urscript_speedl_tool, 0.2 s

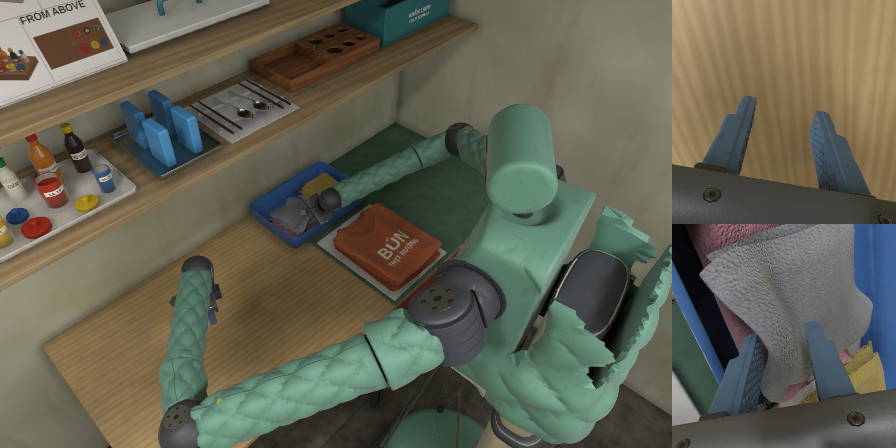R -103 1350 1397, -43 80 42, -57 -60 56, 33. L -380 1268 878, 1 100 1, -39 0 92, 42. Base. Camera 1440, 0 71 71, 100 0 0

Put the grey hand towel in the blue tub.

speedl(in_tool([0.000, 0.006, -0.087, 0.00, 0.00, 0.00]), a=5) # right
rq_move(180) # right
speedl(in_tool([0.000, 0.000, 0.000, 0.00, 0.00, 0.00]), a=5) # left
rq_move(158) # left
set_base([0.000, 0.000, 0.00])
